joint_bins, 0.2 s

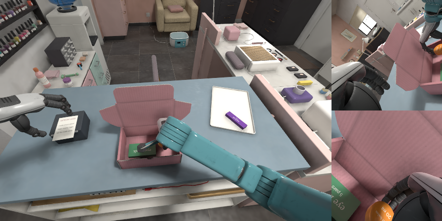R joints 32 12 -55 112 -1 -98 55, 426 -31 935, 0 0 -100, 100 1 0, 46, tips 15 15 124, 21 76 126, 4 76 126. L joints 29 90 -27 132 84 -37 -2, 408 274 1108, 24 -9 -97, -68 69 -24, 68, tips 15 -5 124, 21 -88 126, 4 -89 125. Torso joints 385. Base. Camera 122 -8 1440, 67 -7 -74, -10 -100 0

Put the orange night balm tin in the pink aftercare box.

120 130 124 115 121 147 132 83 128 128 128 128 128 128 128 128 128 128 128 128 128 128 128 128 180 128 128 128 128 128 128 128 128 128 128 128 128 128
